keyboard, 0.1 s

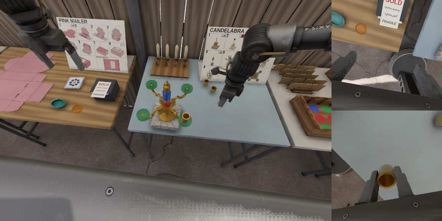R 263 499 373, 0 100 0, 49 -1 87, 29. L -366 320 402, 0 100 0, 99 0 -12, 110. Base. Camera 634, 0 84 54, 100 0 0

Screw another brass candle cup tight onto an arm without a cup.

R> a16 r12 w9 q9 x29
